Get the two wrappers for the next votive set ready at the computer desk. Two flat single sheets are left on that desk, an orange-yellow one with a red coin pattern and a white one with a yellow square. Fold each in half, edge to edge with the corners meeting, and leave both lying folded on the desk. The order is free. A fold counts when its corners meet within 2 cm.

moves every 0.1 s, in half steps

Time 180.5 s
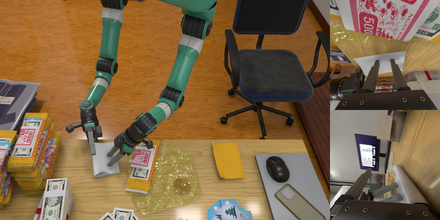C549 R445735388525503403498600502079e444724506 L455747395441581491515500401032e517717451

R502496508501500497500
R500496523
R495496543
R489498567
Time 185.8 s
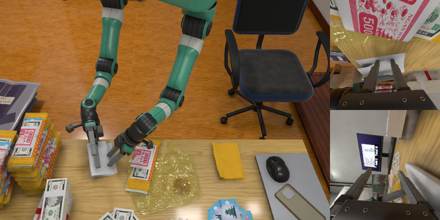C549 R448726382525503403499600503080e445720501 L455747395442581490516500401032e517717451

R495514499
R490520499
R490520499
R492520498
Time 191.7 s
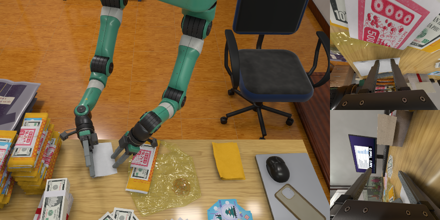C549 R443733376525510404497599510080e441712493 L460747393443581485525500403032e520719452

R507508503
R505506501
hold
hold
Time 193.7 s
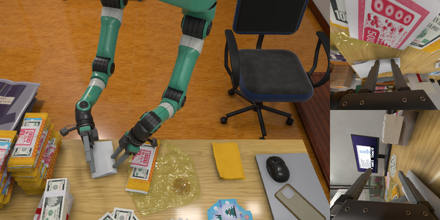C549 R444727377525510404498600509080e442716496 L460747393443581485525500403032e519719452

L502480503
L503474505
L504470507
L505468509
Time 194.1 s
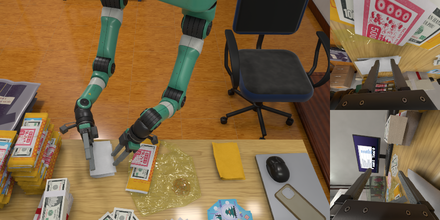C549 R444725378525509404498600509080e442716497 L460743394443581485525500403032e519718451

L503470510
L501478506
hold
hold
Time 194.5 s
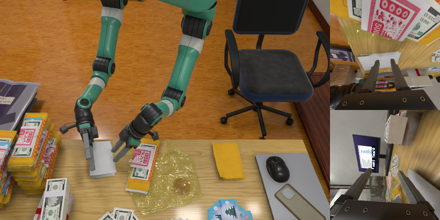C549 R444725378525509404498600509080e442716497 L461739395443581485525500403032e519718451

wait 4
R499500498
hold
hold
hold
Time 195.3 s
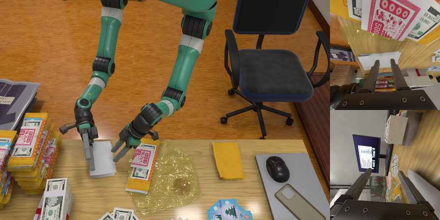C549 R444725378525509404498600509080e442716497 L461739395443581485525500403032e519718451

hold
R495486531497500499500 L507478503499500505540
R490472565 L512454509497500511540
R484466596497500499500 L518432515496500516540
R483468611497500499500 L519424519496500516535
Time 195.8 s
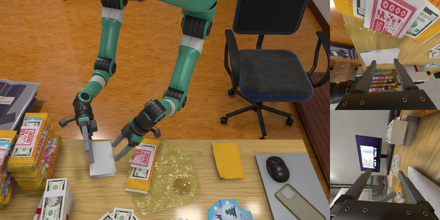C549 R442722386525508404498600508080e442722505 L462733396439578484525500403059e520718451

R479472620 L518418517496500516500
R478474626496498498500 L517418516498500515500
R475478632 L512442512497500511500
R478480626497498499500 L507470508
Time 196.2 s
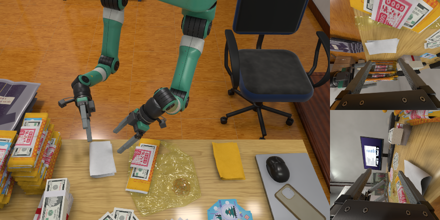C549 R438717407525507403499600506080e444731521 L465719399433572482526500403080e523717449

R486486588
R492492545
hold
R500498500
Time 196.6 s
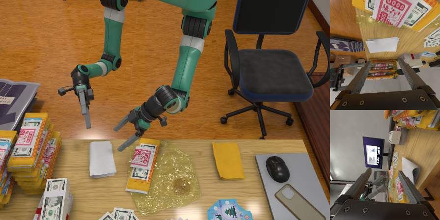C549 R436715419525506403499600506080e445734529 L466718400432571482526500403080e523717448

hold
hold
hold
hold
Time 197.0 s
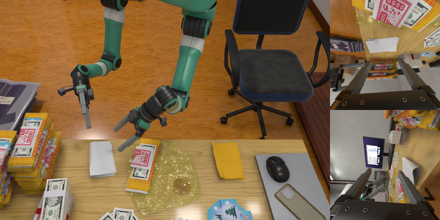C549 R436715419526506404499600506080e445734529 L466718400432571482525500403080e523717448

hold
hold
hold
hold
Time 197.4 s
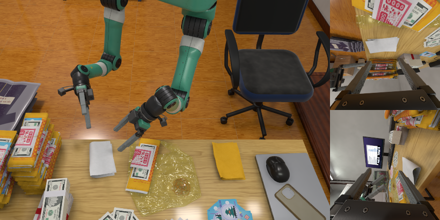C549 R436715419526506404499600506080e445734529 L466718400432571482525500403080e523717448

hold
hold
hold
hold
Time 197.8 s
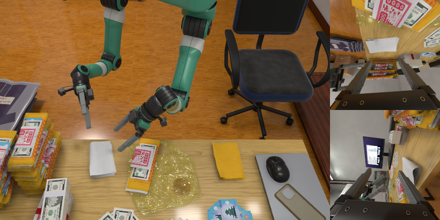C549 R436715419526506404499600506080e445734529 L466718400432571482525500403080e523717448

done
